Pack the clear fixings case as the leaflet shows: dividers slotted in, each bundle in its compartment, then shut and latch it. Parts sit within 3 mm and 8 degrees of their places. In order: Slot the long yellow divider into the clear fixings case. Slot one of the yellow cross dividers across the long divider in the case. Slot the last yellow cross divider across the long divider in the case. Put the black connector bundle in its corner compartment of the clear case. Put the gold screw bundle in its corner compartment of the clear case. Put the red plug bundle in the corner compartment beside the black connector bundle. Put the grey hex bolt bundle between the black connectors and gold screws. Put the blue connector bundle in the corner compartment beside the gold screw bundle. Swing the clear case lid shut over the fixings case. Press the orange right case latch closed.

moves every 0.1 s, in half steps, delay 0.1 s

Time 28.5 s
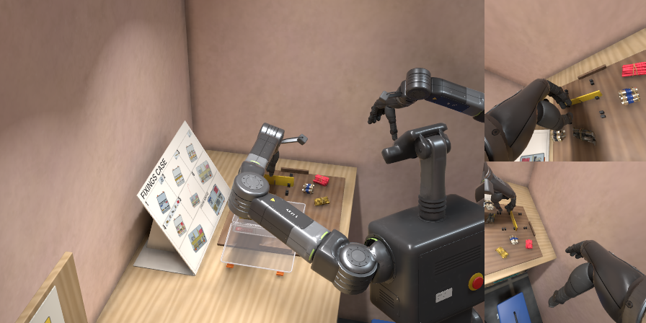C533 R607738656500600500456500590096t515488623i521606624m504606625r487607622l472604602e691719634 L520784668500600500499500400013t515467624i524439626m506439625r490460566l478461559e502737567

L496508543502534501500
L498508537502528501500
L498504520500516500500
L501500504500506500500
hold
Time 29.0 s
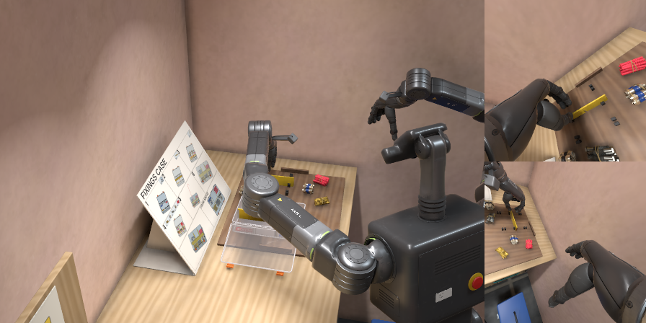C533 R607738656500600500456500590096t515488623i521606624m504606625r487607622l472604602e691719634 L519786677500600499479499402013t515467624i524439626m506439625r490460566l478461559e509742576

hold
hold
hold
L499512498
L499528498
L499536496
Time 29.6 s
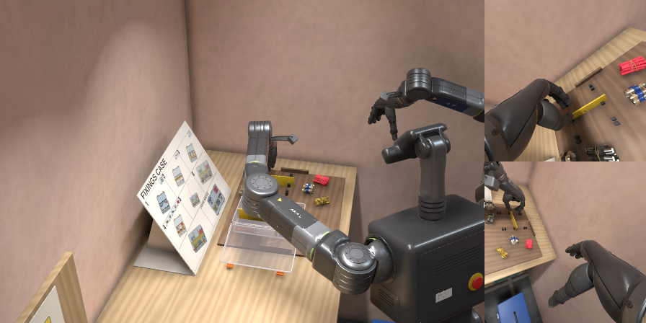C533 R607738656500600500456500590096t515488623i521606624m504606625r487607622l472604602e691719634 L519788676500600500480500402013t515467624i524439626m506439625r490460566l478461559e509744575

L499534496t500498500i500504500m500503500
L499532498t500496500i500506500m500505500
L501526498i500506499m500505500
L501514498t500496500i500507499m500505500
Lt500496500i500505500m500505500
